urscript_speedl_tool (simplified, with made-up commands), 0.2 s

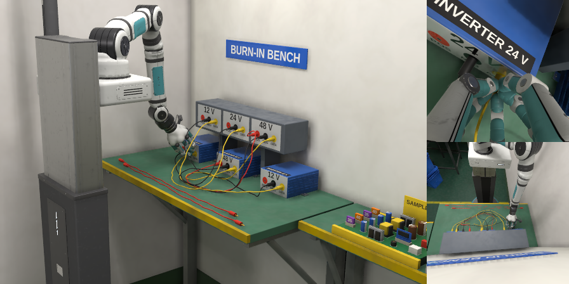R -94 692 2491, 53 76 38, 37 20 -91, 7, tips 0 -10 145, 10 -3 145, 4 8 144, -11 13 147, -16 -4 148. Base. Camera 752, 0 25 97, 100 -1 0

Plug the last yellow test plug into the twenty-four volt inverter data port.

speedl(in_tool([-0.006, 0.002, -0.002, 0.00, 0.00, 0.00]), a=5)
rq_move(255)
set_thumb([0.000, -0.007, 0.001])
set_index([0.008, -0.003, 0.005])
set_middle([0.005, 0.010, 0.006])
set_ring([-0.007, 0.006, 0.002])
set_little([-0.007, -0.006, 0.002])
set_base([0.000, 0.000, 0.00])
